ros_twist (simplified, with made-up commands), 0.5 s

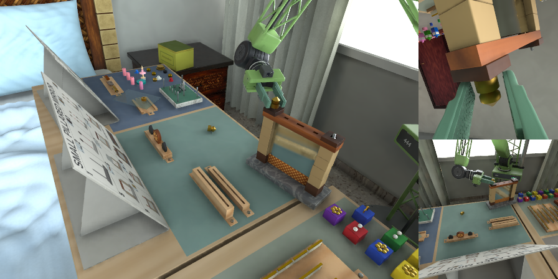R 725 30 224, -16 96 -21, -99 -16 0, 34. Base. Camera 957 686 585, -6 -80 -59, -100 4 4

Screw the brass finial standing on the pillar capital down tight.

twist: {linear: {x: 0.000, y: -0.004, z: -0.003}, angular: {x: -0.68, y: -0.11, z: 0.00}}
gripper: {position: 0.034}
cmd_vel: {linear: {x: 0.000, y: 0.000}, angular: {z: 0.000}}
